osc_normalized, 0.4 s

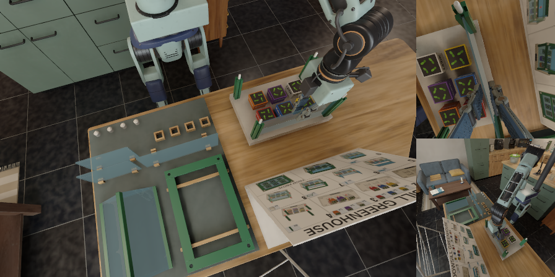R 539 318 126, 0 0 -100, 100 0 0, 16. Base. Camera 749 -22 673, -37 7 -93, 30 95 -4

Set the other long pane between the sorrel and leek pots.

[-0.007, -0.110, 0.314, 0.000, 0.000, 0.000, 0.77, 0.000, 0.000, 0.000]
